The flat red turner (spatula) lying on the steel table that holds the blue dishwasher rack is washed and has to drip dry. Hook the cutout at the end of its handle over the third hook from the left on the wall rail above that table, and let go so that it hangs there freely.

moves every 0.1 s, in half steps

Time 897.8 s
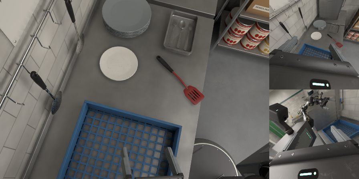C569 R622629340452517414416520551110e698668396 L515651264482544588596529505110e564633149

hold
L499504507501498497500e485510500
L495510518505496491500e464526503
L489520531508494483500e447530508
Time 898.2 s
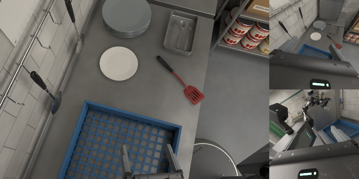C569 R622629340452517414416520551110e698668396 L515652266482543589597525508110e560636150

L484530544509492476500
L482540558511490471500
L482548569510488467500
L487554575508488464500
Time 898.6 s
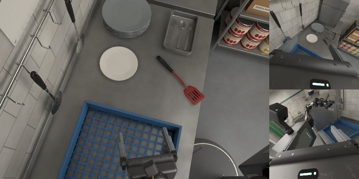C569 R625628339452516414416520551110e698668396 L514660278484540590599502516110e546639155

R484502503 L472570582507488460500
L471576584504490463500e408514568
R491500493 L493506494501500497500
hold
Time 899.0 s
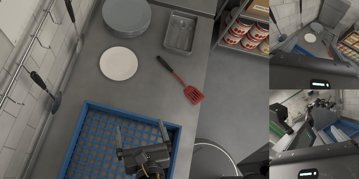C569 R622629341452516414416520551110e698668396 L511664282485541590598497518110e540640158

R497498493
L496498495
L495496493
L497502493e504492500
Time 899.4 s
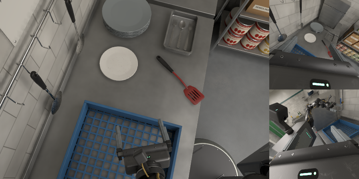C569 R622629341452516414416520551110e698668396 L511664283485541590598496518110e540640158

R494498492 Le509484500
Le510476502
R504498498 L504496498
hold
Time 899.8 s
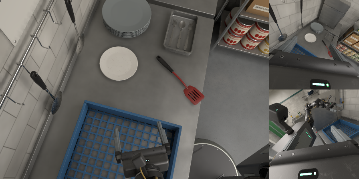C569 R622629339452517414416520551110e698668396 L511664281485540590598496518110e542637158

R502502506 L502500506
hold
hold
R498496496 L498496496
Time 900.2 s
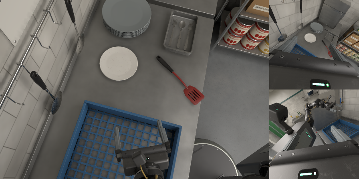C569 R622629340452517414416520551110e698668396 L511664281485540590598496518110e542637158

R502484499e500484500 L502484499e500484500
R503468501e500468500 L503468501e500466500
R503454501e500454500 L503454501e500456500
R502448499e500450500 L500446500e502452499
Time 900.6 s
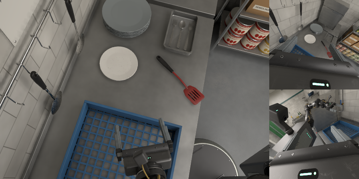C569 R622621340452517414416520551110e698662396 L511656282485540590598496518110e542631158

R499450498e500452500 L499450498e501454502
R499456498e500458500 L499458498e500458500
R500462500e500462500 L500462500e500460500
R501476502e503472501 L501474502e497466499
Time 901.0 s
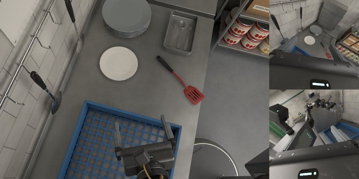C569 R622612340452517414416520551110e698652396 L511647281485540590598496518110e542621158

hold
hold
R500500500
hold
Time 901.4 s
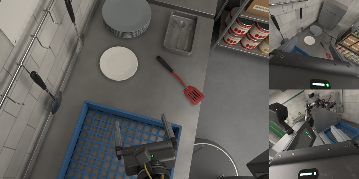C569 R622611340452517414416520551110e698651396 L511647282485540590598496518110e542619158

hold
L504506514
L508516534
L511528556
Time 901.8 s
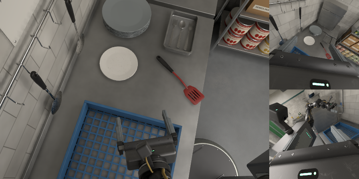C569 R622611339452517414416520551110e698651396 L512649286485540590598496518110e538620161

L514536572
L519546583502502499500
L520550587
L523550584504502498500
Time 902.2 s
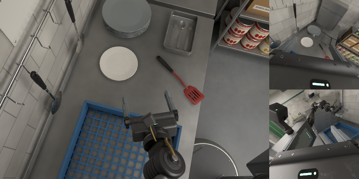C569 R622611340452517414416520551110e698651396 L516658302486540591598496517110e519628176

L522546576
L522548576504502498500
L523554579504502498500e440660628
L528560584503500497500
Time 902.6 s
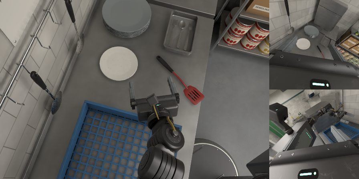C569 R622611339452517414416520551110e698651396 L521669318488537592599493515110e503658200

L532560584501500497500
L532564580497498497500
L533568575493494494500
L532572573491490493500
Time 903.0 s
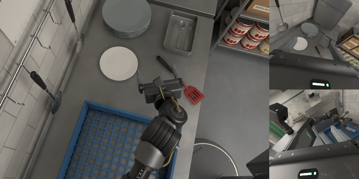C569 R622611340452517414416520551110e698651396 L527682336488539591598491517110e501678226

L531574572488486492497
L529576568484484494500
L530578565482484493491e519510614
L532580563480484494500e514484607
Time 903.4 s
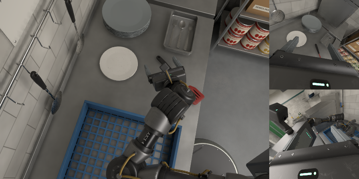C569 R622611340452517414416520551110e698651396 L535701352480552583595488530101e505686251

L531582561480482494494e516466608
L529584557478482494500e522460610
L530586554478482494493e533456612
L530588550476480495500e540458613
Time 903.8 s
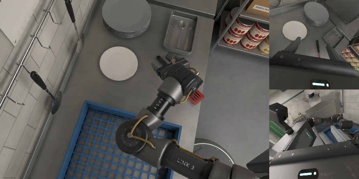C569 R622611340452517414416520551110e698651396 L542719365472565571589490544088e510678275

L530588548475480493494e551462609
L531590546475480493500e560466603
L529590542475480493496e571484593
L530592539476482495500
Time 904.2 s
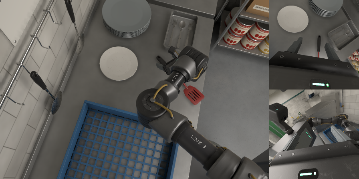C569 R622611340452517414416520551110e698651396 L548739375465577553581496558078e523672296

L532594538478484494500
L530594535485488496500
L528590534492492497500
L523580529
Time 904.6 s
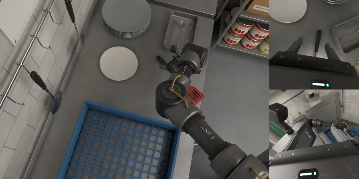C569 R622611340452517414416520551110e698651396 L553756382463582543576500565078e539680307

L520568522499500498500
L515552515
L511538510
L507524506
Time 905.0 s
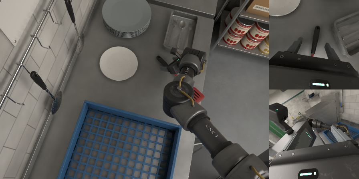C569 R622611340452517414416520551110e698651396 L557768386463583542576501565078e546686309

hold
L502502499
hold
hold
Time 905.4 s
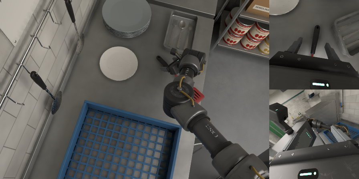C569 R622611340452517414416520551110e698651396 L557769386464583543576500565078e547687309

L499504503
L495512509500500500489
L493520514
L494526516500498500479
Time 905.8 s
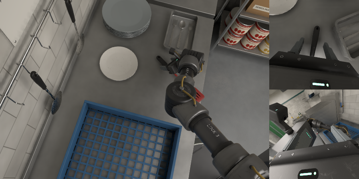C569 R622611340452517414416520551110e698651396 L556772388464583542576500565060e549687310

L493528514
L494526511
L496520506
L497514503
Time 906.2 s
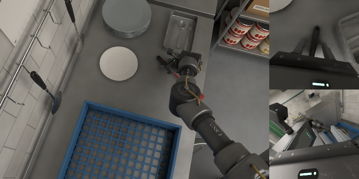C569 R622611340452517414416520551110e698651396 L555777390463583542576500565057e553690311

L498508501
L500502500500500500497
L500500500
hold
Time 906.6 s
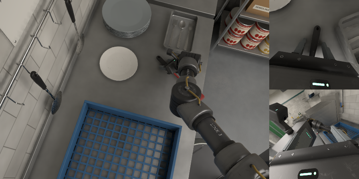C569 R622611340452517414416520551110e698651396 L555778391463583542576500566054e554690311

L502500499500500500460
L500500500500500500460
L500500500500500500460
hold
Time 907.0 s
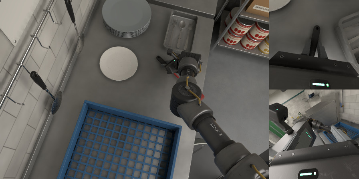C569 R622611340452517414416520551110e698651396 L555778391463583542576500565023e554690311

hold
L500496500
L500484500
L499470498
L499452498
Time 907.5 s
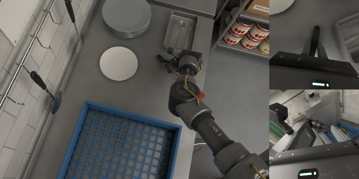C569 R622611340452517414416520551110e698651396 L555774390463583542576500565023e552689311

L497438499
L496428500
L495428498
L492430497
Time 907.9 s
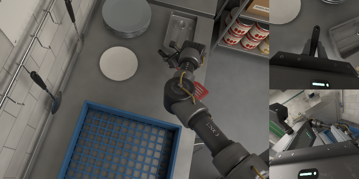C569 R622611340452517414416520551110e698651396 L554761390463583542576500565023e546682311

L489434496
L489444496
L490456498e486470502
L497478497
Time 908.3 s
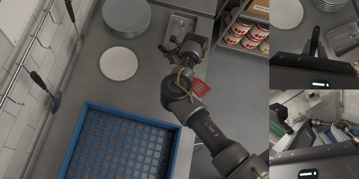C569 R622611340452517414416520551110e698651396 L552748390463583542576500565023e542676311

L500492500
hold
hold
L491486500
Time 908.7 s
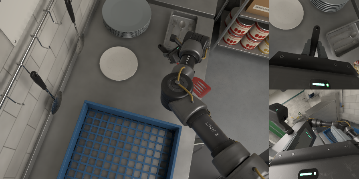C569 R622611340452517414416520551110e698651396 L552748390463583542576500566023e543675311

L480468498500498500500
L467448495500494500500
L456436489500490500500
L447424479500486500500e470448491
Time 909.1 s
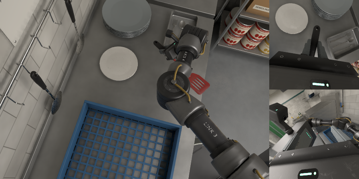C569 R622611340452517414416520551110e698651396 L545738389461583541573500568023e539669310

L443418470500484500500e468420492
L441418465501482502500e465406489
L440418458502482504500e467402484
L442420456502484504500e471404478
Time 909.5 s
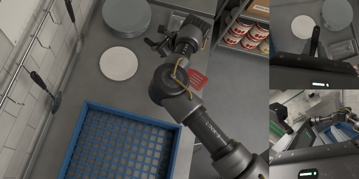C569 R622611340452517414416521551110e698650396 L533721382456581537564500577023e531651307

L440424452502486506500e475398472
L438426448502486506500e476402465
L441424449502484504500e482398460
L440426447502484504500e491398458
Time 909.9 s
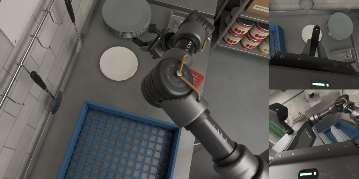C569 R622611340452517414416520551110e698650396 L518703370448579534554500584023e526630300

L439426444502484506500e496402456
L439428446503486507500e502404454
L439430444502486506500e498420451
L437432445502486506500e488444448
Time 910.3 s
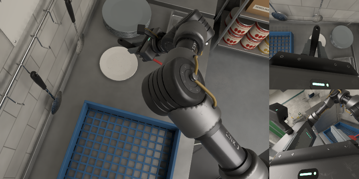C569 R622611340452517414416520551110e698651396 L505688359441575530545500589023e525611290

L433434446502484506500e483462446
L431436447502484506500e482470449
L429436448501484506500e485472450
L428440449501484506500e494466455
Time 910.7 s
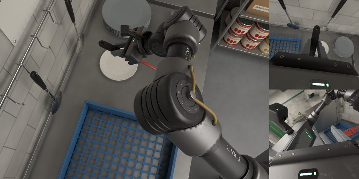C569 R622611340452517414416520551110e698651396 L492676349436572525536500593023e521603278

L426442449501482506500e500466459
L425446458502484506500e497474464
L426456465502488504500e493488468
L431468476e486502473
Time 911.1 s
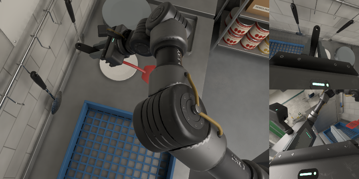C569 R622611340452517414416520551110e698651396 L474664339431570518525500597023e520598270

L442480486500496500500e483512481
L454486494
L469492498
L485496500
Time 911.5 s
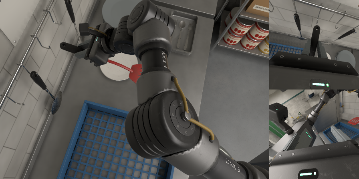C569 R622611340452517414416521551110e698651396 L464662338431570517524500597023e517600268

hold
hold
hold
L490500502
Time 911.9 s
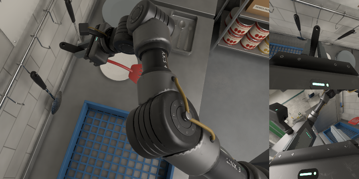C569 R622611340452517414416520551110e698651396 L464662338430570517524500597023e517600268

L478502505
L467504510
L461504510499502498500
L461506510498502496500e489528509
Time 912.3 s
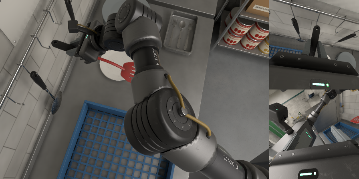C569 R622611340452517414416520551110e698651396 L457662340431571517525501597023e516603270

L464508507500500496500
L471510504
L482508503
L493510503
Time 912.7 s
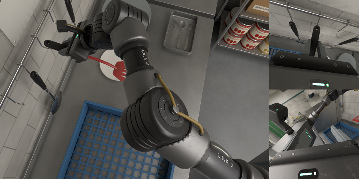C569 R622611340452517414416520551110e698651396 L451665341432572517524500597023e515607272

L498510501e493514503
L500510500e491516500
L500512500499500498500e491516500
L499512498
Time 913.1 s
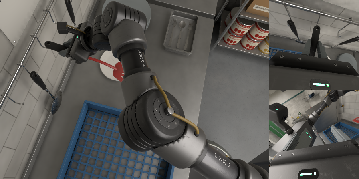C569 R622611340452517414416520551110e698651396 L451667342433572517525500597023e513610272

L499512498
L500510500
L500510500
L500510500501500502500
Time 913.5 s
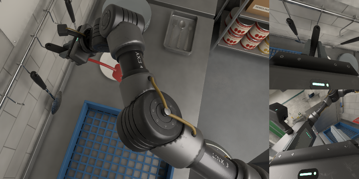C569 R622611340452517414416520551110e698651396 L451670342433572517524500597023e513612272

L500512500501500506500
L497514499504500514500
L496516500505500522500
L496518500506502528500
